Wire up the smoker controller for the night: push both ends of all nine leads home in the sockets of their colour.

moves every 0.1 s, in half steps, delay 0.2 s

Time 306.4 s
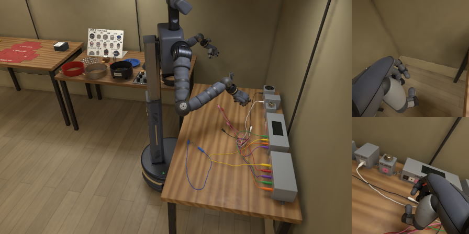C537 R606751625510594532596499471013t518527606i517566608m506544574r490540566l479539560e509729580 L581752798519594471416500445012t517473607i517434608m506456574r490460566l479461560e478741801

R502504482500498500500
R504510459500494500500
R502516436500486500500
R496520414500480500500
R484526395500476500500
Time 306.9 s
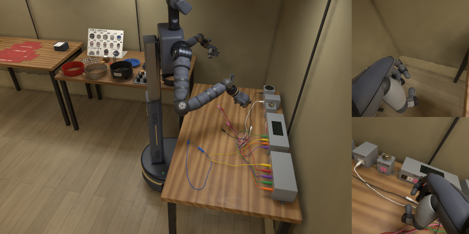C537 R607752620510594532596499473013t518527606i517566608m506544574r490540566l479539560e507727578 L581752798519594471416500445012t517473607i517434608m506456574r490460566l479461560e479741801

R471530386500474500500
R457532387500474500500e455480494
R446532393500472500500e460494504
R434534400500472500500
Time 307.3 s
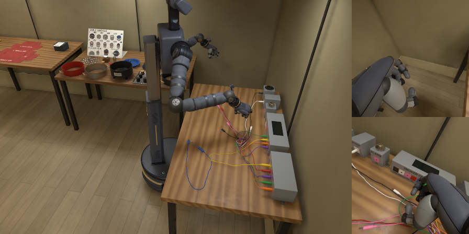C537 R603758598504594533600500490013t518527606i517566608m506544574r490540566l479539560e498718573 L581752798519594471416500445012t517473607i517434608m506456574r490460566l479461560e479741801

R423534407500472500500
R414534416500472500500
R409536424500472500500
R403540433498470502500
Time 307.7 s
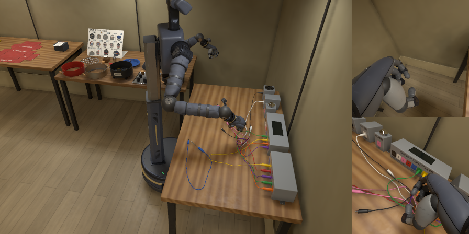C537 R588765576497594534599500510013t518527606i517566608m506544574r490540566l479539560e489717574 L581752798519594471416500445012t517473607i517434608m506456574r490460566l479461560e479741801

R400540441498470502500
R395544449500472500500
R396546459500472500500
R405546473498476502500e486494501
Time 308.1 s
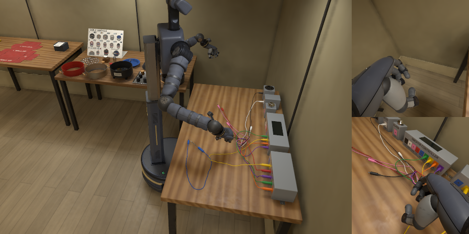C537 R566774560490594532595500531013t518527606i517566608m506544574r490540566l479539560e484718576 L581752798519594471416500445012t517473607i517434608m506456574r490460566l479461560e479741801

R422544483498480502500e488494501
R447540491500484500500
R468532497500490500500
R486518499
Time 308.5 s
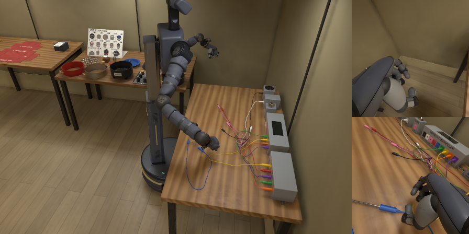C537 R545784554484594530588500548013t518527606i517566608m506544574r490540566l479539560e481718578 L581752798519594471416500445012t517473607i517434608m506456574r490460566l479461560e479741801

R496506500498498502500
hold
hold
hold
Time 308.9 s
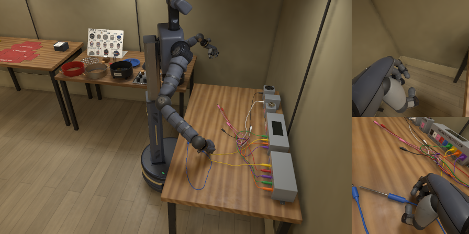C537 R541788553482594529585500552013t518527606i517566608m506544574r490540566l479539560e481719578 L581752798519594471416500445012t517473607i517434608m506456574r490460566l479461560e479741801

hold
R502500500
hold
hold
hold
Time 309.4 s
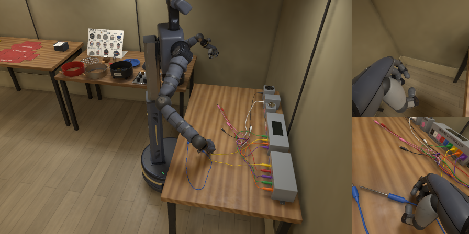C537 R541788553482594529585500552013t518527606i517566608m506544574r490540566l479539560e481718578 L581752798519594471416500445012t517473607i517434608m506456574r490460566l479461560e479741801

R493504515502496500500
R488510527502492500500
R485526532500488500500
R487536529500486500500
R494532519
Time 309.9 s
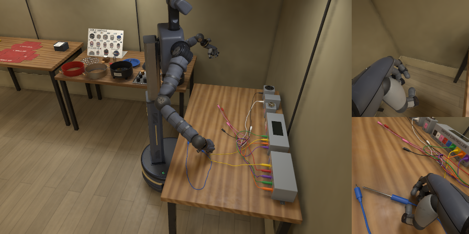C537 R540789556481594529584500555013t518527606i517566608m506544574r490540566l479539560e480719579 L581752798519594471416500445012t517473607i517434608m506456574r490460566l479461560e479741801

R499520506
R498510500
hold
hold
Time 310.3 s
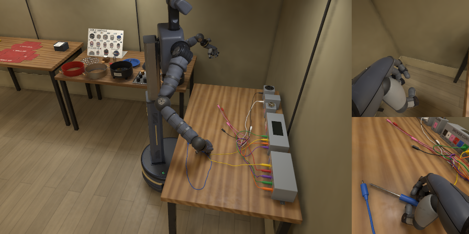C537 R538796560479594528580500560013t518527606i517566608m506543574r490540566l479539560e480722581 L581752798519594471416500445012t517473607i517434608m506456574r490460566l479461560e479741801

hold
hold
Rt500504500i501496500
Rt500505500i501495500
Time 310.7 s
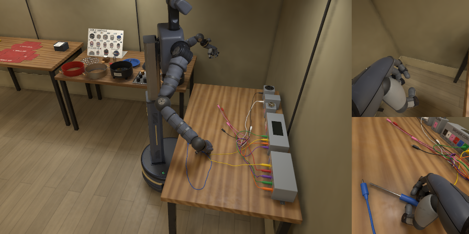C537 R538796560479594528580500560013t518527606i517566608m506543574r490540566l479539560e480722581 L581752798519594471416500445012t517473607i517434608m506456574r490460566l479461560e479741801

hold
Ri500495500
Rt499497500i500495500
Ri500495500
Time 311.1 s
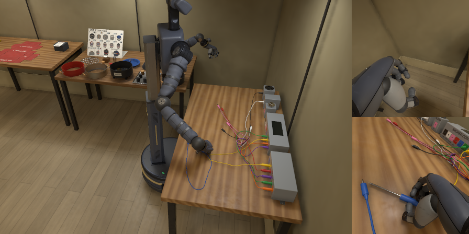C537 R538796560480594528580500560006t518531607i518562608m506544574r490540566l479539560e480722581 L581752798519594471416500445012t517473607i517434608m506456574r490460566l479461560e479741801

Rt500497500i501495500
Rt500502499i500499499
Rt501506498i501497498m500500499r500500498l500500498
Rt501509497i501495496m500500497r500500497
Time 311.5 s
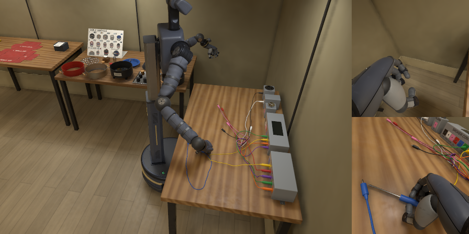C537 R538796560479594528580500560006t517529607i519556608m507543574r490540566l479539560e480722581 L581752798519594471416500445012t517473607i517434608m506456574r490460566l479461560e479741801

Ri501493496r500500497l501500497
Rt500503498i501496497m500500497r500500497
Rt500500499i501498499m500500497r500500497l501501498
Rm500500497r500500497l500500498
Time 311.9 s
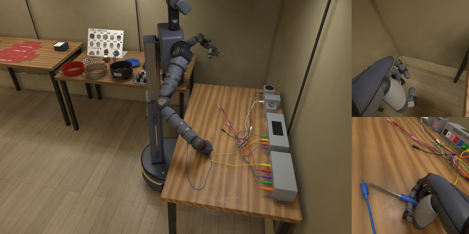C537 R538796560479594528580500560002t518533606i519556607m507544571r490540563l479539557e480722581 L581752798519594471416500445012t517473607i517434608m506456574r490460566l479461560e479741801

Ri500497499m500500497r500500497l500500498
R500498500m500500497l500500498
R502492500t499502500i500496499m500500497r500501498l500501498
R502484498500502500500
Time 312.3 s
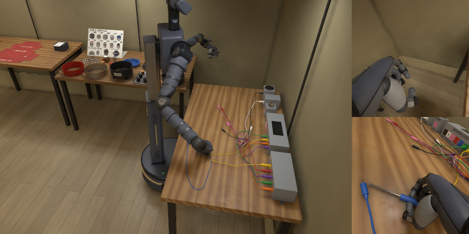C537 R538796560479594528580500560003t518532606i519557607m507544567r490540560l479540554e480722581 L581752798519594471416500445012t517473607i517434608m506456574r490460566l479461560e479741801

R509472489498512502500
R516464482498524504500t500502498i501495498m500501500r500502499l500501499
R525460472497538506500
R533462463495548509500
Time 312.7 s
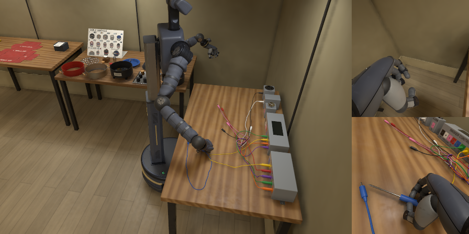C537 R539793559480594528582501557003t517533607i518557608m507544565r490541558l479540553e479721581 L581752798519594471416500445012t517473607i517434608m506456574r490460566l479461560e479741801

R540466458497554508500e493486495
R546470456499556506500e497488494
R546474456498558504500e500494496
R546478456498558502500e500496498
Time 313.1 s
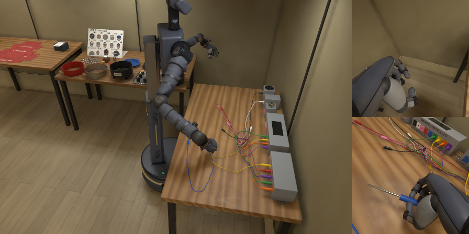C537 R546784552485594532597507525003t517533606i519557608m507545565r490542557l478541552e477718580 L581752798519594471416500445012t517473607i517434608m506456574r490460566l479461560e479741801

R546480458498558500500t500503498i501495497m500500499
R547482462498556498500t500504498i501494497r499501499
R547486464498556496500i501493496m500500499l500500499
R547488466495558492500t500505497i501492496
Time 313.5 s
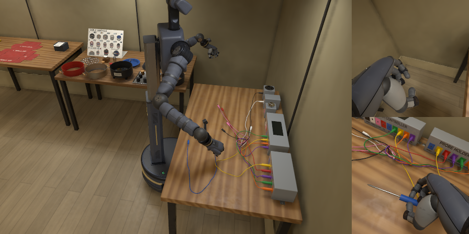C537 R557779542498594535598509481003t517533606i519557608m507545565r490542557l478541552e477717579 L581752798519594471416500445012t517473607i517434608m506456574r490460566l479461560e478741801

R547490469493558491500t501506496i502491495m500500499r500500499
R548492473493556491500
R548496475491556491500
R548498479487556489500
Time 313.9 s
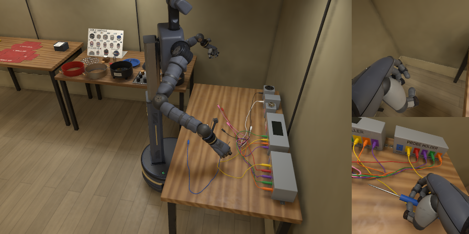C537 R568776534517594529581504441002t517533606i519556608m507545563r490543556l478541551e477717580 L581752798519594471416500445012t517473607i517434608m506456574r490460566l479461560e478741801

R549500485483556490500e536574543
R551502489483556492500e558594559
R550508499481556492500
R549514510479554494500
